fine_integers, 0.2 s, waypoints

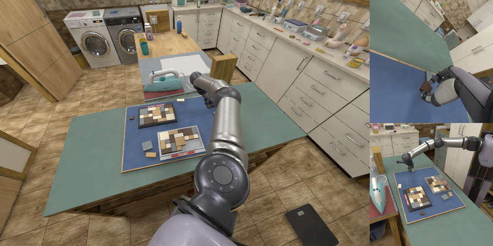R 283 -637 57, 1 0 -100, -98 -21 -1, 11, tips 13 24 104, 13 56 105, 6 37 53, -8 35 48. Base. Head -57 52. Camera 91 -66 633, 34 -51 -79, -84 -55 0
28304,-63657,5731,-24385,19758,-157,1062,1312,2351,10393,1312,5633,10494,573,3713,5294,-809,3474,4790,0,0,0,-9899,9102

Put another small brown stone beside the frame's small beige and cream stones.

27683,-58579,5728,-18878,25067,-19,0,1319,3173,10242,1429,4696,10265,575,3723,5296,-810,3571,4692,8,-2,4,-9897,9102
